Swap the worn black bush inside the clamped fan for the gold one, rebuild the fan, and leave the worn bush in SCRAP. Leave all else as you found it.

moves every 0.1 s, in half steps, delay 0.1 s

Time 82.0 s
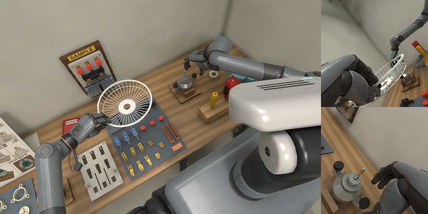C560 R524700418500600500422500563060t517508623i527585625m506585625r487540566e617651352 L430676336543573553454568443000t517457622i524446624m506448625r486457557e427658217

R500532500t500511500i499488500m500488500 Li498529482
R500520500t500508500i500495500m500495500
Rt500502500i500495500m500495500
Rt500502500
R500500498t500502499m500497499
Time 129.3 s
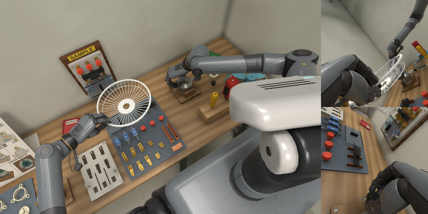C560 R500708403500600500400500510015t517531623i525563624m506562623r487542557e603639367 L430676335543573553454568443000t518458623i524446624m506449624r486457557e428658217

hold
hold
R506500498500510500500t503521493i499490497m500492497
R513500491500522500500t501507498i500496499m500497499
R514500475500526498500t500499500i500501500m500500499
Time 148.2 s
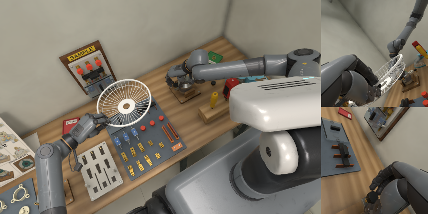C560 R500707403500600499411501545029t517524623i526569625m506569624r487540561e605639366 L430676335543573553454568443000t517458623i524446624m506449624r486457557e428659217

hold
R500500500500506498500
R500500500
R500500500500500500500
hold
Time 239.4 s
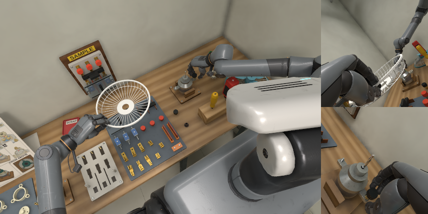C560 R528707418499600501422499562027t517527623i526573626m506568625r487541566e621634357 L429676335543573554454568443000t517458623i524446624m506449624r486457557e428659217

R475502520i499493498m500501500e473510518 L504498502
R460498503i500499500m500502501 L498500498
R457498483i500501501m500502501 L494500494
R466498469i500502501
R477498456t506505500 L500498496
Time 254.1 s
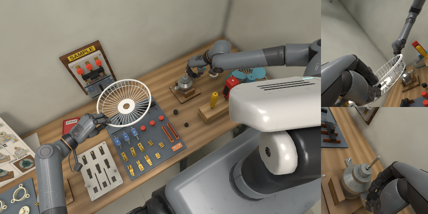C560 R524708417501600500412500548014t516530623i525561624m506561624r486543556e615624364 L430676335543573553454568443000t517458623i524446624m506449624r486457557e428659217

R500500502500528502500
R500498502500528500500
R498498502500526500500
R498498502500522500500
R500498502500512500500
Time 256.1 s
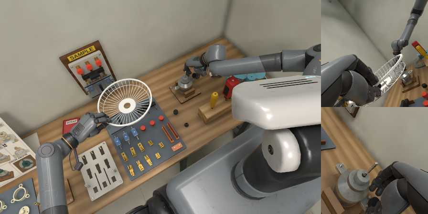C560 R521707417500600500422500563029t514521624i525567625m506566625r487541563e615630363 L430676336543573553454568443000t517458623i524446624m506449624r486457557e428659217

R526506472t502504500i500499500
R537508485t499500500i500495499
R544510501t498498500i499490498
R542508523i500495499m500494498 L504498498
R531506536t499499500m500489497 L504498502
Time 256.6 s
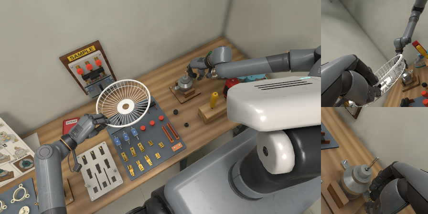C560 R526707415499600501422499562029t517527624i525568625m506576627r487541564e619626360 L429676335543573553454568443000t517458623i524446624m506449624r486457557e428659217

R519506545m500488497 L504498506
R501506538i499492499m500495499 L506498506
R475502520i499493499m500501500
R458498501i500499500r500500501
R457496483i500501500r500500502 L494500494
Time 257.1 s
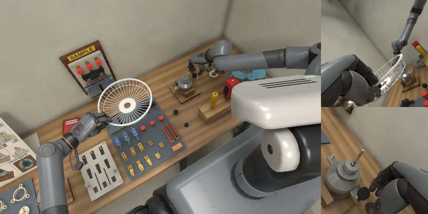C560 R526708423500600500422500563022t517526624i525565624m506565624r487541564e616627363 L430676336543573553454568443000t517458623i524446624m506449624r486457557e428659217

R466498469i500502500 L496500494
R477500456t506505500 L500498496
R488498449t511508500i500501500 L498498496
R507496461t510511499
R526504470t504506499
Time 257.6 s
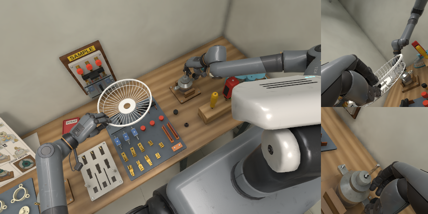C560 R521707416500600501423500563026t517526624i526569625m506566624r487541565e616630362 L430676336543573553454568443000t517458623i524446624m506449624r486457557e428659217

R537508485t499501500
R544510503t497498500i499491499m500499500 L504498500
R542508523m500494499 L506498500
R529506532i500499500m500489498 L506498502
R508506527m500488497 L504498506
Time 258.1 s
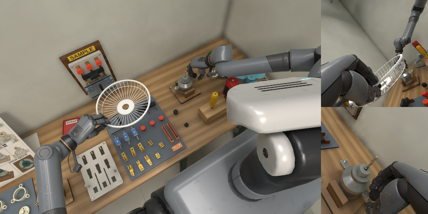C560 R526707415499600500421499562028t517527623i526570625m506574626r487541565e619626360 L429676335543573554455568443000t517458623i524446624m506449624r486457557e428659216

R487506511500498498500i499494499m500491498 L507498508e494494502
R484506497498474498500i499493499m500499500
R490502495500448498500m500502501e478460522 L500498496
R494498498500438500500i500496499m500503501
R498496500500440500500m500502500 L496500494
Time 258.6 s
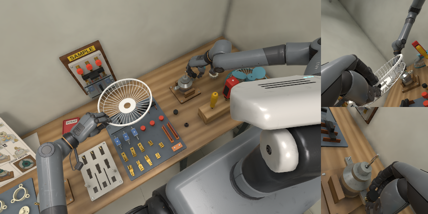C560 R525708418501600500408501540023t517527623i525567625m506565624r487541565e615623364 L430676336543573553454568443000t517458623i524446624m506449624r486457557e427659217

R498498498500438500500
R498500498498434500500
R498500498498446502500i500500499
Ri500501500
R500498496500494500500
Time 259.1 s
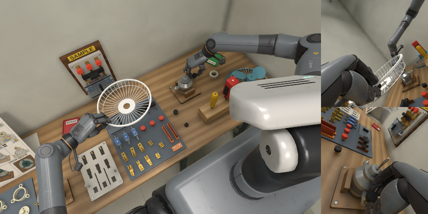C560 R524708418500600500401500489022t517526623i525564624m506566624r487541565e608625368 L430676336543573553454568443000t517458623i524446624m506449624r486457557e428658217

R502498494 L500498498
Ri500502500
Rt500505500m500496500r500499501
R500502496
Rt500499500i500503501m500496500
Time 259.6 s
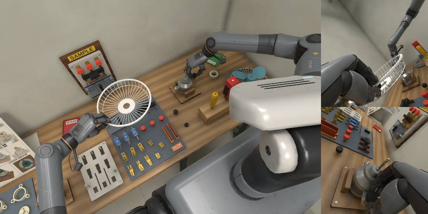C560 R525707418500600500401500488020t517528623i525564624m506565624r487540566e607625368 L430676336543573553454568443000t517458623i524446624m506449624r486457557e428658217

R500502494m500495500
Rt501506499i500500501m500498499
Rt502519495i500494498m500494497r500501498
Rt503529490i499489496m500489494r500500497
R500502496500506498500t504530488i499487495m500488494r500500497
R498500496500516498500m500487494r500500497
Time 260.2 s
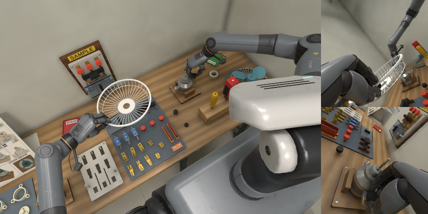C560 R525708418500600500401500488016t516530623i525564624m506561624r487540565e608625368 L430676336543573553454568443000t517458623i524446624m506449624r486457557e428658217

R498500496500524500500r500500497
R498500496500526500500i499487496r500500497
R498500498500526500500t506529489r500500497
R498500498502528500500
R498500498502528500500t508529489r500501497e508482497
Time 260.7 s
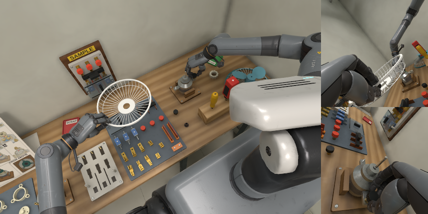C560 R525708418500600499400500508015t513531623i525563624m506561624r487540560e610623367 L430676336543573553454568443000t517458623i524446624m506449624r486457557e428658217

R498500498500528500500
R498500500500522500500
R498500500500516502500t510529489r500501499
R498500498502512502500
R498500498502510500500
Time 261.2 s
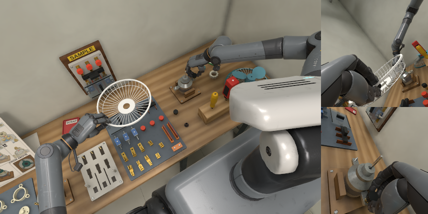C560 R525708418500600500404500529014t513531623i525563624m506560623r487541557e612620366 L430676336543573553454568443000t517458623i524446624m506449624r486457557e428658217

R498500500500510500500t511529488r500501500
R498500500500510500500
R498500498500510500500
R498500498500510500500
R498500498500510502500
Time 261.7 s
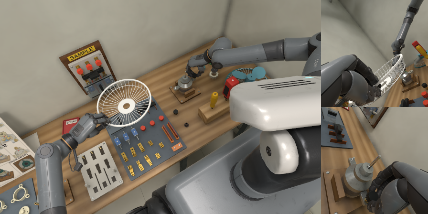C560 R525708418501600500407501537014t513531623i525563624m506560623r486543557e613620365 L430676336543573553454568443000t517458623i524446624m506449624r486457557e428658217

R498500498500510502500
R498500498500510500500t511529488m500488495
R496500498500510500500
R496500498500510500500
R500500500500498500500t512530488
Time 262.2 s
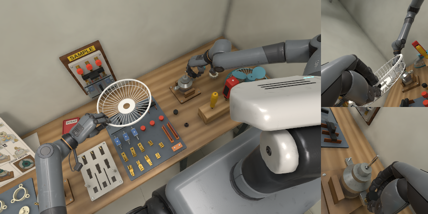C560 R525708418500600500411500545014t514531623i525563624m506560624r486543557e614621365 L430676336543573553454568443000t517458623i524446624m506449624r486457557e428658217

hold
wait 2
R498500498
Rt509523492i499489497m500492497
Rt503508498i500496499m500497499
R498502498t500499500i500501500m500501500
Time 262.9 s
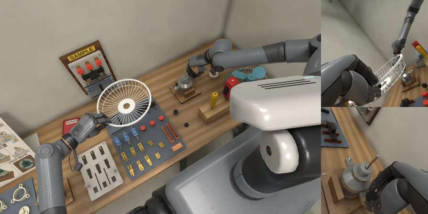C560 R525707418500600500410500543015t515531623i525564624m506560624r486543557e614620365 L430676336543573553454568443000t517458623i524446624m506449624r486457557e428658217

Rt500499500i500501500m500501500
R500498498t501499500i500502500m500502500
R500480498t501499500i500503500m500503500
R500458498500502500500t501495500i501506500m500507500r500499501
R500436496500506500500t502488500i501511500m500513500r500499505
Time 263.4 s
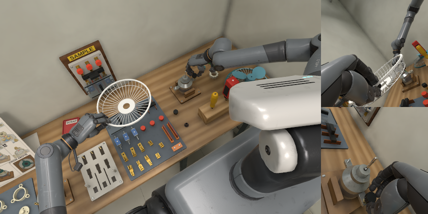C560 R525705418500600500410500544021t515527623i525567624m506563624r486543557e615620365 L429676336543573553454568443000t517458623i524446624m506449624r486457557e428658217

R500424494500510500500t502486500i501513500m500515500r500498506
R499424488500514500500t501491500i501509500r500498506
R498434480500514500500i500503500m500506500r500499505
R498452470500512500500t500499500
R497472462500510500500r500500502
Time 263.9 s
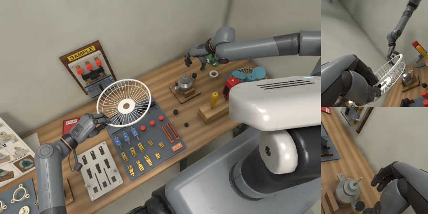C560 R524686414500600500415500553049t516514623i527580624m506579624r487540565e619611361 L429676336543573553454568443000t517458623i524446624m506449624r486457557e428658217

R496496450500512500500r500500501
R493518440500516500500r500500501
R489538429500520500500
R482550421498522500500
R468552424498524500500
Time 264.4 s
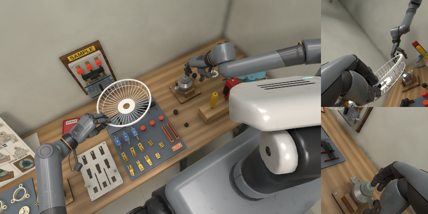C560 R522690398501600500425500566049t516514623i526579624m506580624r487540567e623612358 L430676336543573553454568443000t517458623i524446624m506449624r486457557e428658217

R456554429500524500500e471574520
R445554438502524502500e452582526
R435552443500522502500e438594523
R432552451500520500500e429596517
R435556457500518500500e425588510
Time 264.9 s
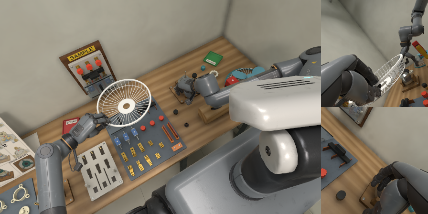C560 R508704380500600500441500581049t516514623i526579624m506580624r487540567e613633363 L430676336543573553454568443000t517458623i524446624m506449624r486457557e428658217

R449556466500514500500
R468550476500510500500
R487528489
hold
hold
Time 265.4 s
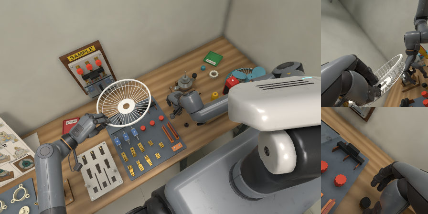C560 R498716374500600500450500586049t516514623i526579624m506580624r487540567e599650363 L429676336543573553454568443000t517458623i524446624m506449624r486457557e428658217

hold
R500518502t500503500i500497500m500498500
R500536502t500509500i499492500m500492500
R500542500t500512500i499489500m500489500
R500536502t500511500i499489500m500489500
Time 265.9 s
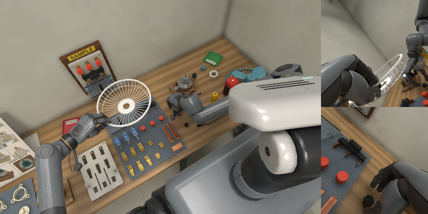C560 R498721374500600500449500586039t516519623i526574624m506575624r487540567e599652363 L429676336543573553454568443000t517458623i524446624m506449624r486457557e428658217

R500522500t500510500i499489500m500489500
Rt500508500i500496500m500496500
Rt500502500i500496500m500496500
Rt501501499i500499499m500499499
Rt501506498i500495499m500496499r500500498
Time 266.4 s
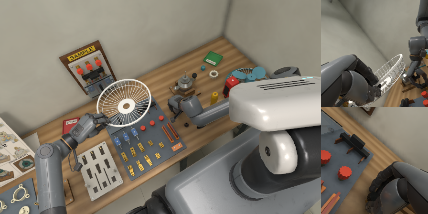C560 R498725374500600500449500586019t516528624i525564625m506565624r487540567e598654361 L429676336543573553454568443000t517458623i524446624m506449624r486457557e428658217

Rt502513496i500494498m500494498r500500497
Rt501514496i499494498m500494498
Rt501514496i499492498m500493498r500500497
Rr500500497
Rr500500497
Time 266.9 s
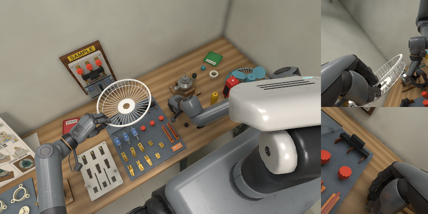C560 R498725374500600500449500586016t517530623i525562624m506563624r487540563e598654361 L429676336543573553454568443000t517458623i524446624m506449624r486457557e428658217

Rr500500497
hold
Rr500501497
R500496500
R500478500500498500500e501484508
R500458502500496500500r500501499e505474514
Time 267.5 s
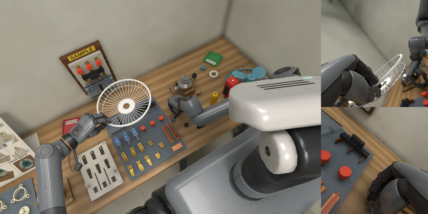C560 R498724374500600499449501586016t517530623i525562624m506563624r487541558e598653362 L429676336543573553454568443000t517458623i524446624m506449624r486457557e428658217

R501450508502488500500e513466515
R501452516500480500500
R500454528500472500500
R503458538500468500500
R503464540500466500500
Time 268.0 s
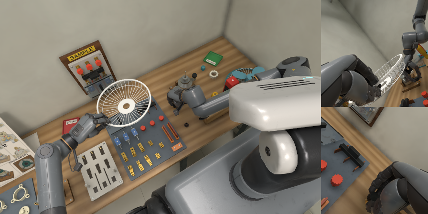C560 R498713378500600500437500578016t517530623i525562624m506563624r487542557e602644365 L429676336543573553454568443000t517458623i524446624m506449624r486457557e428658217

R501468540500466500500
R501468542500466500500
R503468542500466500500
R503470542500466498500
R503472544500466498500
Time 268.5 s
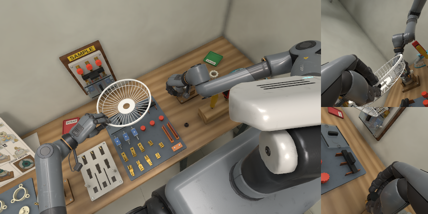C560 R499703389500600500415500553016t516530623i525562624m506563624r487542557e606630368 L429676336543573553454568443000t517458623i524446624m506449624r486457557e428658217

R503474544498468500500
R502478546498472500500
R503492538500478500500e481468511
R502506524500484500500
R501518512500490500500
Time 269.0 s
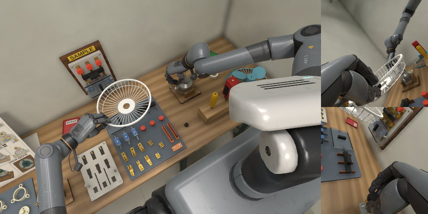C560 R499698401500600500404500528016t516530623i525562624m506563624r487542557e603618371 L429676336543573553454568443000t517458623i524446624m506449624r486457557e428658217

R500528504
R502534500500498500500
R500532498
R500518498
hold
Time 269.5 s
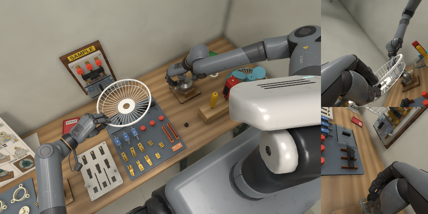C560 R499705403500600500403500522016t516530623i525562624m506563624r487542557e600621372 L429676336543573553454568443000t517458623i524446624m506449624r486457557e428658217

hold
R502504500
R502508500500502500500
R500508500500514500500
R500506500502528500500
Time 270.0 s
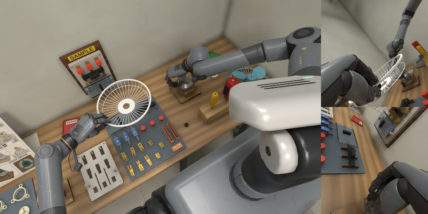C560 R499707402500600500403500523016t516529623i525561624m506562624r487542557e600622372 L429676336543573553454568443000t517458623i524446624m506449624r486457557e428658217

R500504500500534500500
R500504500500536500500
R498504500500536500500
R500504500500534500500
R500504500500522500500
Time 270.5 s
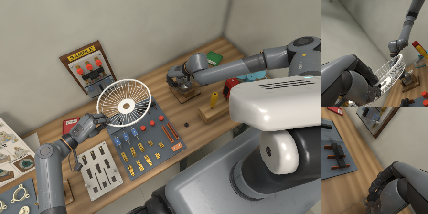C560 R499707402500600500414500551016t516529623i525561624m506562624r487542557e603629370 L430676335543573553454568443000t517458623i524446624m506449624r486457557e428658217

hold
hold
R506502496t502511497i500496499m500496498r500501499
R514500493t501504499i500499499m500498499r500501500
R524502502t500499500i500499500m500499500r500499500
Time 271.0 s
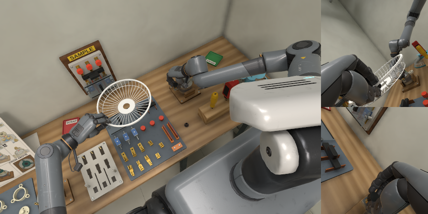C560 R499707402500600501419499559016t516529623i525562624m506563624r486542557e603632369 L429676336543573553454568443000t517458623i524446624m506449624r486457557e428658217

R531502514t500497500i500499499m500499499r500499501
R518502525t499496500i500498499m500500499e498486504
R498504530 L506498502
R477502520t500499500
R462500501i500500499m500501501r500500501
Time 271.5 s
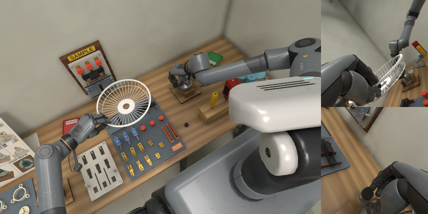C560 R502707406500600500419500559021t516527623i525565624m506564624r487542557e604629369 L430676335543573553454568443000t517458623i524446624m506449624r486457557e428658217

R460498481i500502501m500502501r500499504 L496500496
R465496465t503503500r500499504
R476498454t508508501i500501501m500501500
R488498451t510513500 L496500496
R512500467500500500500t506512499
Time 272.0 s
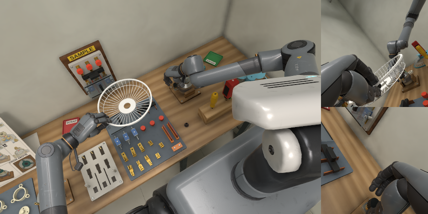C560 R495707402500600500419500559030t513520624i525566625m506566625r487541561e599633370 L430676336543573553454568443000t517458623i524446624m506449624r486457557e428658217

R533500481t501502500r500500502
R544500501t499498500i500501500r500499504 L506498504
R544500519t498497500
R537502537 L502498502
R528506546m500487497 L502498504
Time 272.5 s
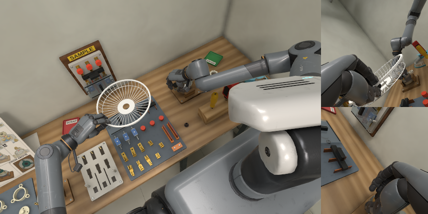C560 R501706399499600501418499558029t517527623i525567625m506578627r487540565e606630368 L429676335543573553454568443000t517458623i524446624m506449624r486457557e428658216

R511506543500504498500i500498499m500486496
R495504538i499493498e477498512
R471500520i499493498m500499500e467504515
R458500501i500498500m500503501e467510513 L498500498
R458500479i500501500r500500501 L496500496
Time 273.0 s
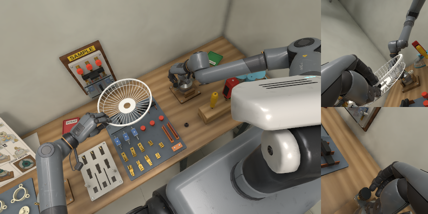C560 R501707408500600500420500559021t517527623i525566624m506563623r487540565e602630370 L430676336543573553454568443000t517458623i524446624m506449624r486457557e428659217

R463498465i500501501 L498500496
R476500454500498502500t507508500 L498500496
R490500453t510514499 L496500496
R512500467t507512499 Lm501528478
R533500481t501502500
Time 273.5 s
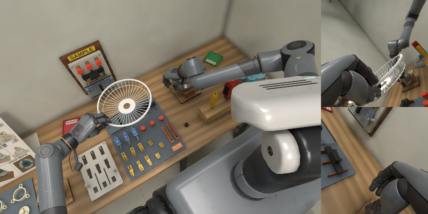C560 R495707399500600501419500559024t517526624i525567625m506566624r487540566e600633370 L430676335543573553454568443000t517458623i524446624m506449624r486457557e428659217

R544500501t498498500 L504498502
R543500517
R537502537 L504500502
R528506548m500488497 L504500504
R511504545500504498500m500486496
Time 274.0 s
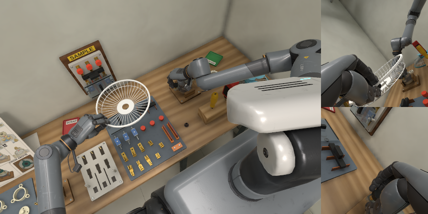C560 R501706400499600501418499557029t517527623i525568625m506577627r487540566e606630368 L429676335543573553454568443000t517458623i524446624m506449624r486457557e428659216

R497504540m500491498 L504496504
R473502518i499494498m500499500
R458500501i500498499m500503501 L498500498
R456500481i500501500e469510510 L496500494
R463498465t502503500
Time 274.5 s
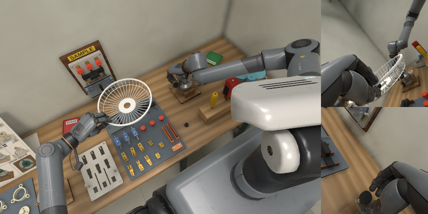C560 R499707407501600500420500560025t515524624i525565624m506565624r487540566e601631370 L430676336543573553454568443000t517458623i524446624m506449624r486457557e428659217

R476498454500498502500t506507500 L498500496
R490498453t509513500
R514500467t506511499
R533502481t501502500
R544500503 L504498502
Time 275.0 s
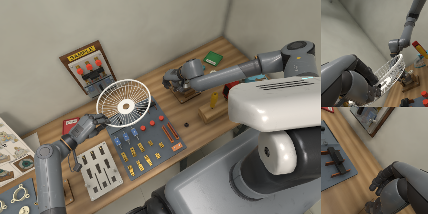C560 R495707397500600501419500559022t518529624i525567625m506567624r487540566e601633370 L429676335543573553454568443000t517458623i524446624m506449624r486457557e428659217

R544500519t498497500 L506498504
R537502537
R528506546t499499500m500487497 L502498504
R509504543i500497500m500486497
R495504538500504498500i499493499m500491498 L506498502
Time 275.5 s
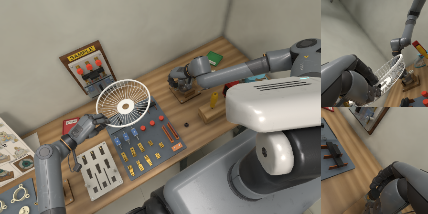C560 R502707402499600501418499558029t517527624i526573626m506571625r487540566e606629368 L429676335543573553454568443000t517458623i524446624m506449624r486457557e428659217

R471500518i499493499m500499500
R458500503i500498500m500503501 L498500498
R457502483500498500500i500501500 L494500498
R463500467t502505499e480508506 L496500496
R476500454t507510499
